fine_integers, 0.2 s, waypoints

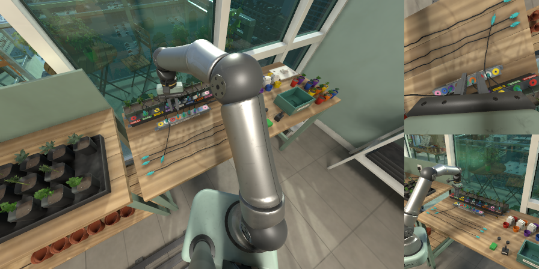R 451 396 185, -13 -5 -99, -37 93 0, 20. Base. Head 11 56. Camera 2 164 666, 55 11 -83, 20 -98 0
45050,39562,18507,5682,-29520,407,2019,0,0,0,2001,9767

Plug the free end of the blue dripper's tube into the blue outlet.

38179,40618,17336,3924,-27413,687,2020,-6,10,-1,2027,9763
